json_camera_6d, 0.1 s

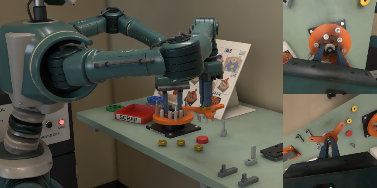R 186 20 1355, 4 96 27, -37 -23 90, 11. L 109 53 1635, 4 96 26, -99 7 -13, 36. Base. Camera 554, -4 -96 -26
{"right": {"position": [0.186, 0.020, 1.355], "rotation": [-0.928, 0.138, -0.347, -0.370, -0.231, 0.900], "gripper": 0.011}, "left": {"position": [0.109, 0.053, 1.635], "rotation": [0.145, 0.255, -0.956, -0.989, 0.074, -0.130], "gripper": 0.036}, "base": [0.000, 0.000, 0.000]}

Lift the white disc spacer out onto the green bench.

{"right": {"position": [0.185, 0.019, 1.355], "rotation": [-0.928, 0.138, -0.347, -0.371, -0.231, 0.900], "gripper": 0.000}, "left": {"position": [0.109, 0.053, 1.635], "rotation": [0.145, 0.254, -0.956, -0.989, 0.074, -0.130], "gripper": 0.026}, "base": [0.000, 0.000, 0.000]}
